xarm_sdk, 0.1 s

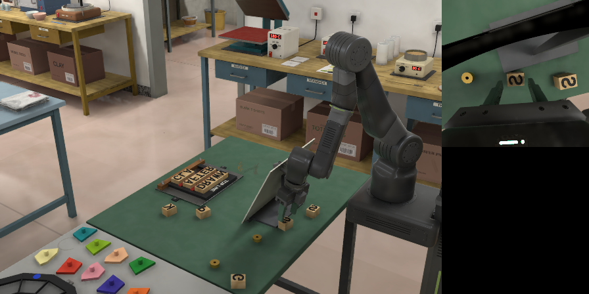R 312 285 56, 20 -4 -98, -20 -98 0, 54. Base. Camera -400 1598 1024, 54 -72 -43, -81 -59 -2
arm.set_servo_cartesian([312.0, 285.2, 56.5, 179.9, -11.8, -11.4])
arm.set_gripper_position(416)
base.move(0.0, 0.0, 0.0)

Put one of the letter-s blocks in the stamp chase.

arm.set_servo_cartesian([312.2, 284.6, 53.1, 179.9, -11.8, -11.4])
base.move(0.1, 0.2, 0.0)
